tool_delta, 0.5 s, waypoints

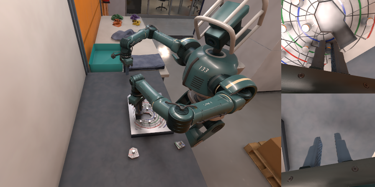R -69 569 840, -1 100 -1, -49 1 87, 26. L 30 636 549, 11 99 -9, -65 1 -76, 13. Base. Camera 693, 4 68 74, 100 -6 0

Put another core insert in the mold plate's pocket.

R500500500 L498500506500500500487
